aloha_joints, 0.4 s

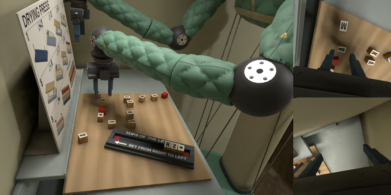R joints 31 -10 -1 85 -10 -116 2, 852 -123 214, 0 0 -100, 0 -100 0, 110. L joints 40 34 -62 95 49 -88 -25, 724 150 74, 0 0 -100, -97 -24 0, 41. Torso joints 945. Camera 663 857 487, -13 -85 -51, -99 9 11
[0.691, 0.598, -1.087, 1.665, 0.863, -1.541, -0.430, 0.37, 0.546, -0.181, -0.012, 1.487, -0.167, -2.027, 0.030, 1.00, 0.945]

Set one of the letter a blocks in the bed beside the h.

[0.691, 0.595, -1.087, 1.660, 0.865, -1.535, -0.437, 0.37, 0.546, -0.181, -0.012, 1.485, -0.166, -2.027, 0.030, 1.00, 0.945]
